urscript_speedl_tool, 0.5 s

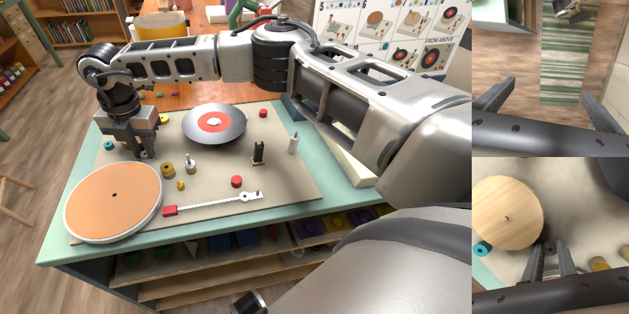R -219 373 352, 0 100 0, 100 0 -7, 21. L -429 186 -52, 0 100 0, 4 0 -100, 110. Base. Head -32 48. Camera 397, 0 74 67, 100 0 0

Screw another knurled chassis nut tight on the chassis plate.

speedl(in_tool([0.006, 0.056, -0.078, 0.00, 0.00, -0.27]), a=5) # right
rq_move(254) # right
speedl(in_tool([0.000, 0.000, 0.000, 0.00, 0.00, 0.00]), a=5) # left
rq_move(0) # left
set_base([0.000, 0.000, 0.000])
set_head([0.00, 0.00])
